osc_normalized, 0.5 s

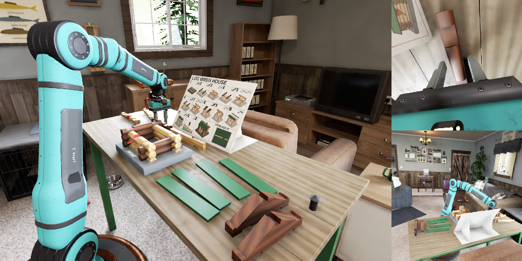R 628 364 22, 0 0 -100, -100 -2 0, 47. Camera 77 -614 405, 59 72 -37, 77 -64 -2

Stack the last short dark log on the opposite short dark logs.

[-0.002, -0.001, -0.012, 0.000, 0.000, 0.000, 0.53]
